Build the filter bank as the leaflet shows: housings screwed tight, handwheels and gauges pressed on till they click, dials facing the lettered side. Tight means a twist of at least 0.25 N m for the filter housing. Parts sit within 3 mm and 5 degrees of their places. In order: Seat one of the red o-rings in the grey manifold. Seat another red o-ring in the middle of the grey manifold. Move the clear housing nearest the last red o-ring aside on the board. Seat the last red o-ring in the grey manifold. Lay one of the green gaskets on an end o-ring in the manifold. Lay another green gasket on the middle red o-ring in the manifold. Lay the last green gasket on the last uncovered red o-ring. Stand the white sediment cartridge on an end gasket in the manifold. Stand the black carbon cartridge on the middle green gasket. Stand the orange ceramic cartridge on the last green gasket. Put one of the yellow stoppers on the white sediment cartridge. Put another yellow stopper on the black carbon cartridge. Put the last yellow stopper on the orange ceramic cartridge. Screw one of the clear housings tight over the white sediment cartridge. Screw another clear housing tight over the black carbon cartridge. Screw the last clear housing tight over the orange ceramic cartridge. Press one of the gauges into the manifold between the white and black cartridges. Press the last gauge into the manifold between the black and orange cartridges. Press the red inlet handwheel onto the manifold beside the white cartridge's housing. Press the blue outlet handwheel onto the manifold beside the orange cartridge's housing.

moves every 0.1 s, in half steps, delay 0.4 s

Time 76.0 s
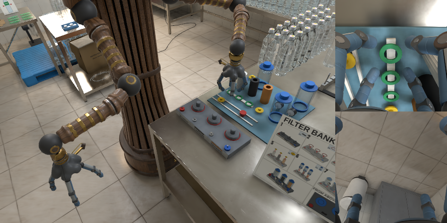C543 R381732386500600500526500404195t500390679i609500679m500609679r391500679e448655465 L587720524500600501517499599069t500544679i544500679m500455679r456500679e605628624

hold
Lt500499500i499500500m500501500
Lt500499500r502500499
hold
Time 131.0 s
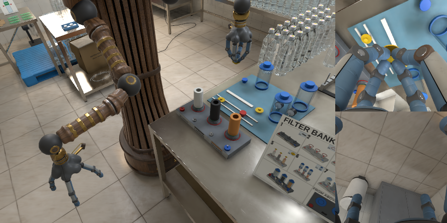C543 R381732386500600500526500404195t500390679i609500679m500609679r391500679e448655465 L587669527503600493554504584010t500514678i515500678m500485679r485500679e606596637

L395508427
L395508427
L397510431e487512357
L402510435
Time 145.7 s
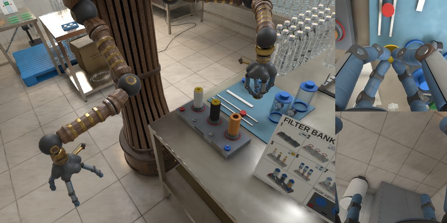C543 R380732386500600500526500404195t500390679i609500679m500609679r391500679e448655465 L601681464506600494504505600011t500515677i515500677m500484677r485501678e612605572

L420490430e457496406
L436502444e462504425
L460522466
L483526487
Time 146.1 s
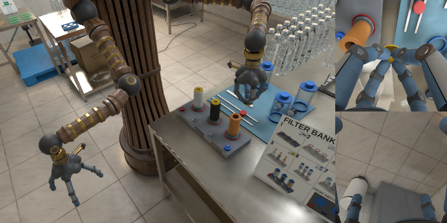C543 R381732386500600500526500404195t500390679i609500679m500609679r391500679e448655465 L584675448506600495504505600011t500515677i515500677m500484677r485501678e607602553

L496514500
Lt500496498r510498494
hold
hold
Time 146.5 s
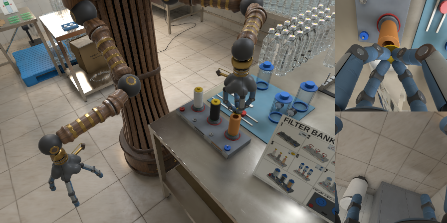C543 R380732386500600500526500404195t500390679i609500679m500609679r391500679e448655465 L570676435506600495504505600011t500515677i515500677m500484677r485501678e599602538

L498502501
L499506503
L498516504501500497500
L498522504
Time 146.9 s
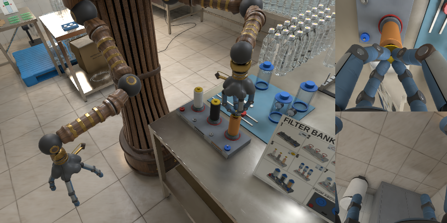C543 R380732386500600500526500404195t500390679i609500679m500609679r391500679e448655465 L570678435506600494504505600011t500515677i515500677m500484677r485500678e599604538

L498516501
hold
hold
L498498504
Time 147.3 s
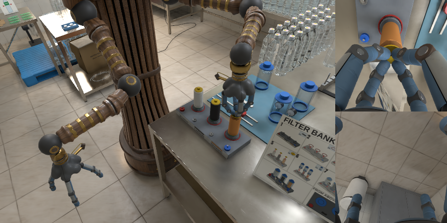C543 R380732386500600500526500404195t500390679i609500679m500609679r391500679e448655465 L570680435506600495504505600011t500515677i515500677m500484677r485500678e599605538

Lt500497498i493499496m500507496r508498496
Lt500499500i498500499m500502499r503499499
Lt500501500i501500500m500499500r499500500
Lt500501500i501500500m500499500r499500500
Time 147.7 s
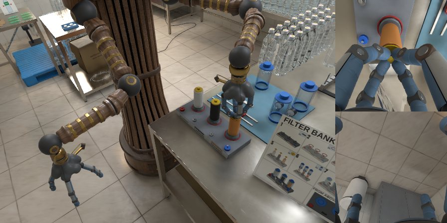C543 R380732386500600500526500404195t500390679i609500679m500609679r391500679e448655465 L570683435507600495504505600011t500515677i515500677m500484677r485500678e599606538

L498496501t500502500i502500500m500498500r498500500
L499478503t500503500i502500500m500498500r498500500
L504462510t500506500i506500500m500494500r493500500
L522464538501500502500t500512501i512500501m500488501r487500501e517478527
L543474568t500516501i516500501m500484501r484500501
L562484591501500502500r487500501
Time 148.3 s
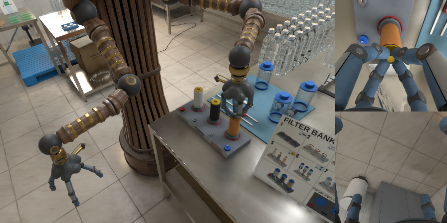C543 R380732386500600500526500404195t500390679i609500679m500609679r391500679e448655465 L570682435507600495504505600016t500517678i517500678m500482678r483500678e599605538

L569494601502500503500i508500501e539502596
L571496604e534502599
L568496604504500502500e529500602
L567498602504500502500e523502599
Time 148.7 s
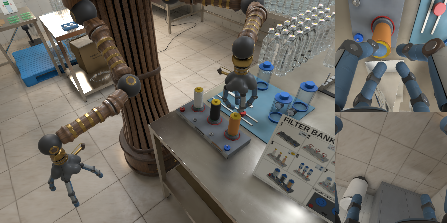C543 R380732386500600500526500404195t500390679i609500679m500609679r391500679e448655465 L575676442506600495504505600038t500529678i528500678m500472678r472500679e603602546

L567496602504500502500e516504596
L568496604504500502500e511502595
L568496604e506496596
L567498602504500502500t500501500e502494596
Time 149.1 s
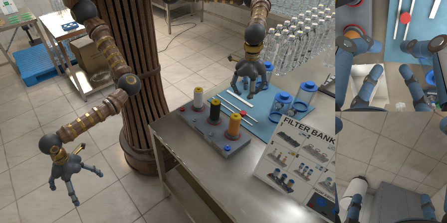C543 R381732386500600500526500404195t500390679i609500679m500609679r391500679e448654465 L590675465505600496504504600051t500535678i535500679m500465679r465500679e612602570

L567496602e496498588
L564496601504500502500e492498588
L564496601e488496586
L567496602503500501500e484496583
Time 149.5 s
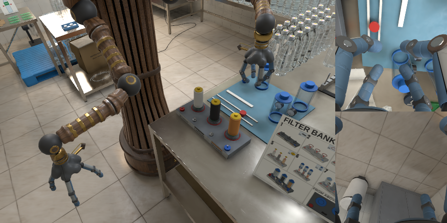C543 R380732386500600500526500404195t500390679i609500679m500609679r391500679e448655465 L606674487503600497505503600051t500535678i535500679m500465679r464500679e614602594

L567496602504500502500e482500573
L564496597e481498564
L556500588503498501500e484494553
L537510562503498501500
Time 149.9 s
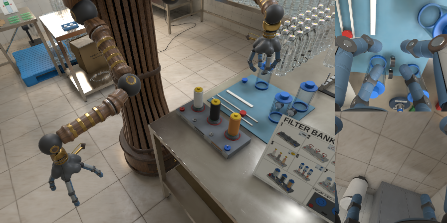C543 R381732386500600500526500404195t500390679i609500679m500609679r391500679e448655465 L621674510501600498505502600052t500536678i535500679m500465679r464500679e612601616

L519518533
L508512512
hold
hold
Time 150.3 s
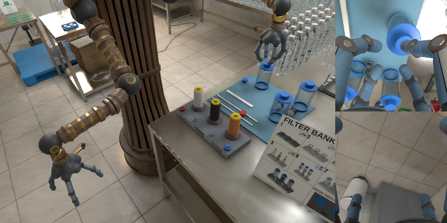C543 R380732386500600500526500404195t500390679i609500679m500609679r391500679e448655465 L635674532500600499505501600052t500536678i535500679m500465679r464500679e607600633

hold
L497498502
hold
L496502500
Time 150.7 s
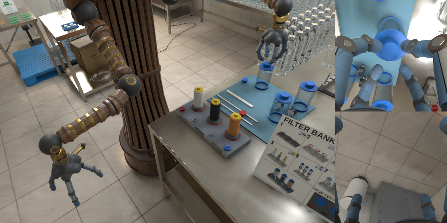C543 R381732386500600500526500404195t500390679i609500679m500609679r391500679e448655465 L638677536499600500504500600052t500536678i535500679m500465679r464500679e606602635

L496506500499500498500
L494514502
L494520502
L497524502
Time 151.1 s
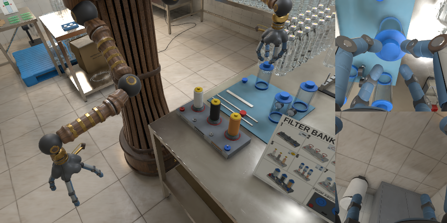C543 R381732386500600500526500404195t500390679i609500679m500609679r391500679e448655465 L638677536499600500504500600052t500536678i535500679m500465679r464500679e606602636

L498524501
L498516501
L496506500
hold
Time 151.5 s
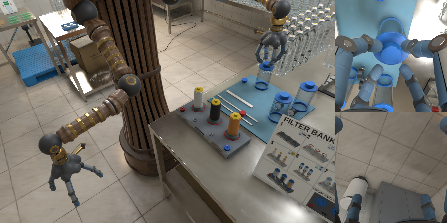C543 R381732386500600500526500404195t500390679i609500679m500609679r391500679e448655465 L637681536500600500504500600052t500536678i535500679m500465679r464500679e606604636

hold
L498496501
hold
hold
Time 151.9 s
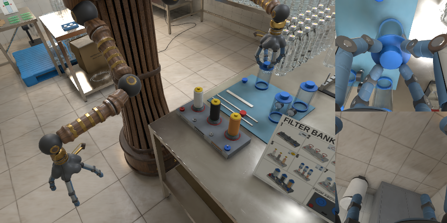C543 R381732386500600500526500404195t500390679i609500679m500609679r391500679e448655465 L637685536500600500504500600052t500536678i535500679m500465679r464500679e606607636

hold
L498496501
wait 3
Lt500495500i494500500m500505500r506500500
Lt500490500i489500500m500511500r512500500
Lt500489500i489500499m500511500
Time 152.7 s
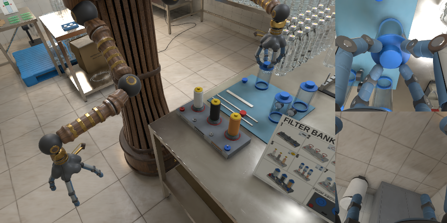C543 R381732386500600500526500404195t500390679i609500679m500609679r391500679e448655465 L638684536500600500504500600052t500536678i535500679m500465679r464500679e606606636

Lt500496500i494500500m500505500r507500499
Lt500497498i493499496m500507496r508499496
Lt500490494i482499490m500518490r519499490
Lt500482490i472499483m500528484r529499483
Lt500481490i470499483m499530483r531499482
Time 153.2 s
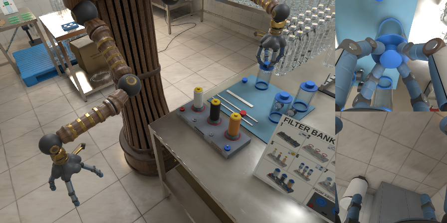C543 R381732386500600500526500404195t500390679i609500679m500609679r391500679e448655465 L638684536500600500504500600038t500528680i529501680m500471680r471501681e606606636

L496484500
L493462500
L479440492e506466491
L455424481500498500500e506458491
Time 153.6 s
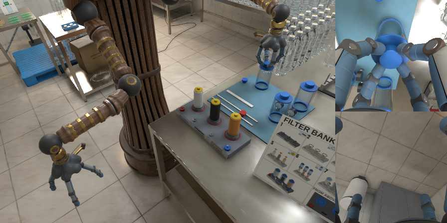C543 R381732386500600500526500404195t500390679i609500679m500609679r391500679e448655465 L638685536500600500504500600036t500527678i528500679m501472679r473501679e606607636

L432426472500482500500e508464483
L416442465500454500500e512470474
L406456460500440500500e514484465
Re500498500 L397456454500442500500e516480454
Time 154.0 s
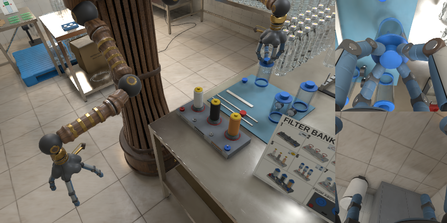C543 R381732386500600500526500404195t500390679i609500679m500609679r391500679e448656465 L635676535500600500504500600036t500527678i528500679m500472679r473501679e606603636

L388456450499444503500e517476442
L383456451499446503500e518476434
L383454451499448503500e516468428
L383454451499448503500e515468419
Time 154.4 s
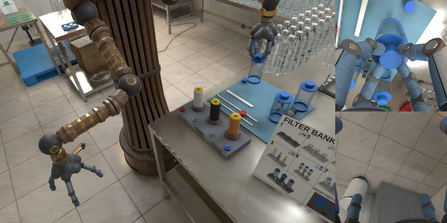C543 R380732386500600500526500404195t500390679i609500679m500609679r391500679e448656465 L617664526502600500470501595036t500527678i528500679m500472679r473501679e608596632

L385454450499446503500e513466412
L383456451499446503500e507458403
L383456451498448501500e502456399
L382454449498448501500e495450392
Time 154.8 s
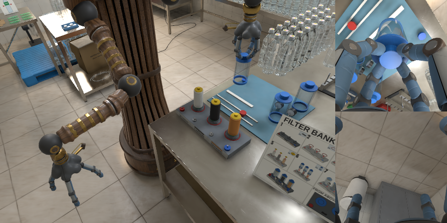C543 R381732386500600500526500404195t500390679i609500679m500609679r391500679e448656465 L592655515501600500435501576036t500527678i528500679m500472679r473501679e611589619

L382454449499446503500e489448389
L384454448499446503500e480446387
L388458450499448503500e472448390
L396466455499448503500i471500483m501529483r530498482
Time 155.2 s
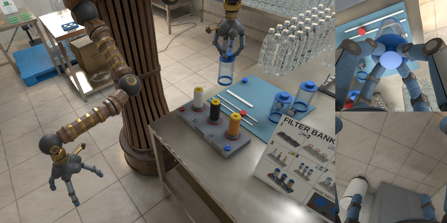C543 R381732386500600500526500404195t500390679i609500679m500609679r391500679e448655465 L564644502502600500408501539036t500527678i528500679m500472679r473501679e613576594

L414482465498454501500
L444508479498476501500
L472522489
L492514498499500503500
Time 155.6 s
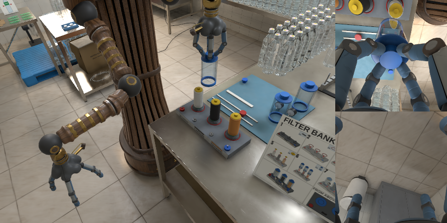C543 R380732386500600500526500404195t500390679i609500679m500609679r391500679e449656465 L543637492501600501400501504036t500527678i528500679m500472679r473501679e609566576

hold
L499496503
hold
hold
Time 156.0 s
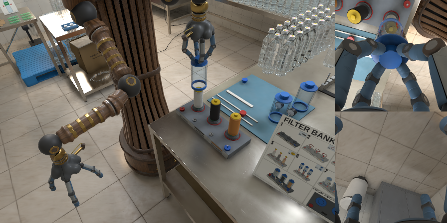C543 R380732386500600500526500404195t500390679i609500679m500609679r391500679e449656465 L532639487501600501401501488036t500527678i528501679m501472679r473501679e604562562

hold
L497500502
hold
hold
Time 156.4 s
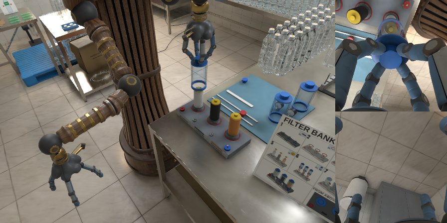C543 R380732386500600500526500404195t500390679i609500679m500609679r391500679e448656465 L533639488500600500401500488036t500527678i528501679m501472679r473500679e605563562

hold
L498500504
L499504506498500501500
L499518503
L499532503
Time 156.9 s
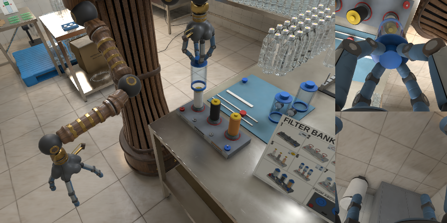C543 R380732386500600500526500404195t500390679i609500679m500609679r391500679e448656465 L533639488500600500401500488036t500527678i528501679m501472679r473500679e605563562

L498546504e502522489
L498556501e504526488
L498566501e505536485
L497572502e504542483
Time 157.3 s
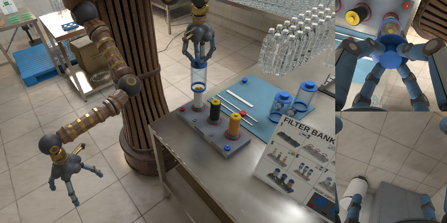C543 R380732386500600500526500404195t500390679i609500679m500609679r391500679e448656465 L533642488500600500401500488036t500527678i528501679m501472679r473500679e605565563

L498574504m499529483r530497482
L498568504
L498552504
L498536501
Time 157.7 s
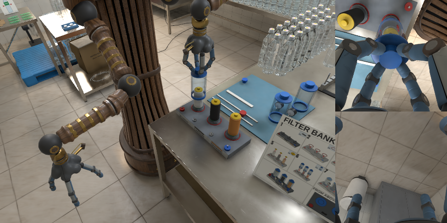C543 R380732386500600500526500404195t500390679i609500679m500609679r391500679e448655465 L533656488500600500401500488036t500527678i528501679m501472679r473500679e606571561

L498526501
L497520502e501510494
hold
L498500504
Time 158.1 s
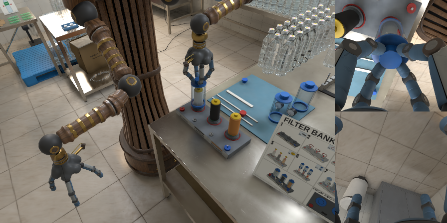C543 R380732386500600500526500404195t500390679i609500679m500609679r391500679e448656465 L533671488500600500401500488036t500527678i528500679m501472679r473500679e607580558

hold
hold
L499500503500530500500t500484491i473499485m499527485r528497484
L499500503500562500500t500486493i476499488m499524488r525497487
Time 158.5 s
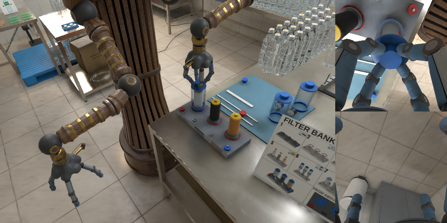C543 R380732386500600500526500404195t500390679i609500679m500609679r391500679e448655465 L533674488500600500401500488036t500527678i528500679m501472678r473500679e608582557

L497500502500580500500t500488494i479499489m499521489r522497488e501502497
L498500501500588500500t500490495i481499491m500519491r520497490
L498500501500592500500i482499491m500518491r519497490e501504497
L498500501500594500500t500491496i483500492m500517492r519497491
L498500501500594500500r518497491e501504497
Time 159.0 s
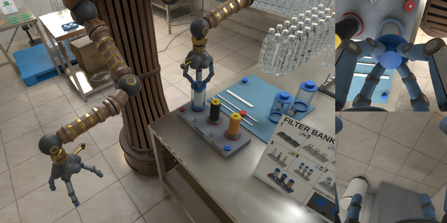C543 R380732386500600500526500404195t500390679i609500679m500609679r391500679e448655465 L533674488500600500401500511036t500527678i528500679m501472679r473500679e608583558

L498500501500594500500t500492496i484500492
L497500502500594500500i484499493m500516492e501504497
L497500502500594500500
L497500502500594500500r517496492e500504496
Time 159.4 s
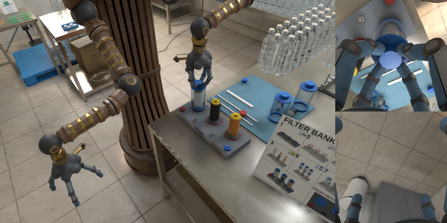C543 R380732386500600500526500404195t500390679i609500679m500609679r391500679e448655465 L533674488500600500431500572036t500527678i528500679m500471679r472500679e608583557

L497500502500592500500i485500493m501516493
L497500502500592500500e495500492
L497500502500594500500
L497500502500594500500e495504492
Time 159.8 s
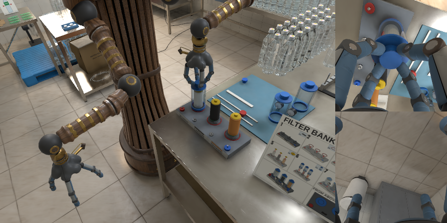C543 R380732386500600500526500404195t500390679i609500679m500609679r391500679e448655465 L533674488500600500496500600037t500527678i528500679m500471679r472500679e608583557

L497500502500594500500
L495500503500594500500e497502492
L495500503500594500500
L495500503500594500500e498504494
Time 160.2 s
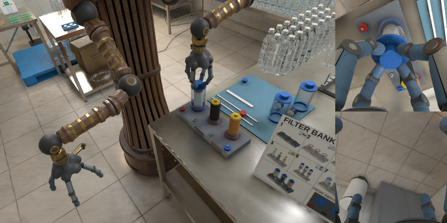C543 R380732386500600500526500404195t500390679i609500679m500609679r391500679e449656465 L533674488500600500563500578037t500527678i528500679m500471679r472500679e608583557

L495500503500592500500
L495500503500592500500e498504494
L495500503500594500500
L496500505500594500500e496500493
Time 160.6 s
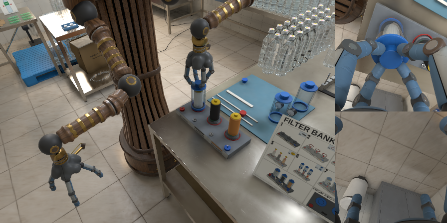C543 R381732386500600500526500404195t500390679i609500679m500609679r391500679e448655465 L533675488500600500599500517037t500528678i528500679m500471679r472500679e608583557

L496500505500594500500
L496500505500594500500e497502495
L498500504500594500500
L498500504500594500500e501504497
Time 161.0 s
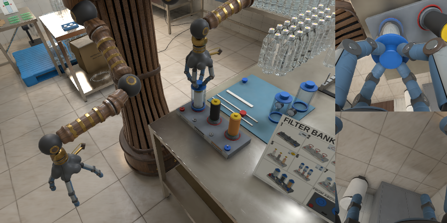C543 R380732386500600500526500404195t500390679i609500679m500609679r391500679e448655465 L533675488500600500585500448037t500528678i528501679m501472679r472500679e608583557

L498500504500594500500
L498500504500592500500e497500495
L498500504500588500500
L498500504500580500500
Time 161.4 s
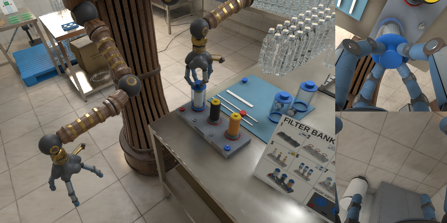C543 R380732386500600500526500404195t500390679i609500679m500609679r391500679e448656465 L533675488500600500529500404037t500528678i528501679m501472679r472500679e607583557

L498500504500558500500e502504499
L498500504500528500500
hold
hold
